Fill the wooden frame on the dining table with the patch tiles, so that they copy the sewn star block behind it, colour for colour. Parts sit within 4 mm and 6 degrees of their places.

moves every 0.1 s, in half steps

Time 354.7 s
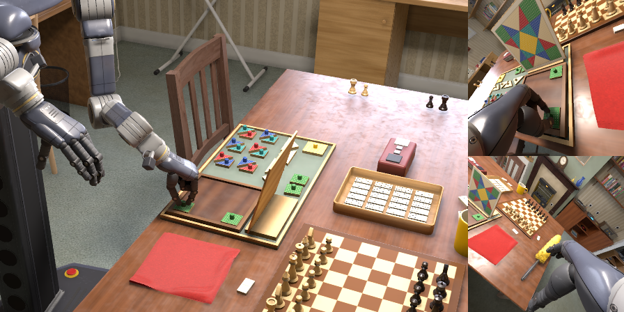C530 R427668516500600500597500475096t515488623i521606624m504606625r487607622l472604602e356678527 L473748608500600500401500485001t515465624i516442625m507455565r490459559l478459553e415718674

Lt500499500i500501500
Lt500501500i500499500
Lt500502500i500498500
L498496503t500503500i500496500
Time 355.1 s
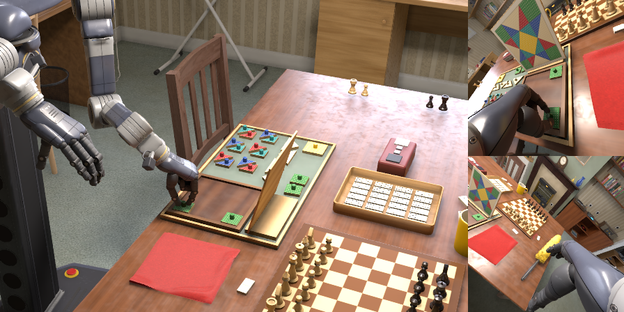C530 R427668516500600500597500475096t515488623i521606624m504606625r487607622l472604602e356678527 L473748608500600500401500485004t515467624i516440626m507455565r490459559l478459553e415718674

L498494503t500505500i499495500m500500501
L499482502t500505500i499494500m500500502r500501503l500501502
L501472503t500504500m500503505r500501504l500500503
L508476513m500502505l500502505
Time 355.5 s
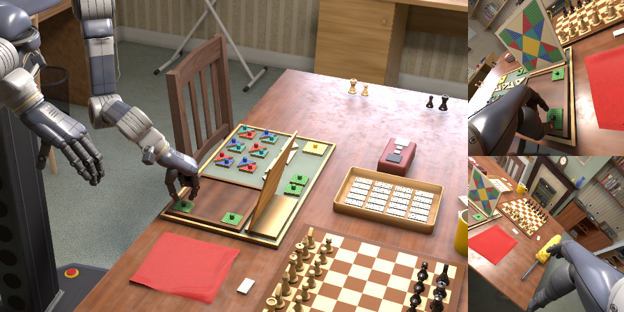C530 R427668516500600500597500475096t515488623i521606624m504606625r487607622l472604602e356678527 L473744609500600500401500485011t515472624i515434625m507457568r490460562l478459555e415718673

L520488528500498500500m500500503r500500503
L539498547m499500502
L554500564500498500500m499500502r500500502l500500502
L563498575500496500500m500500502r500500502
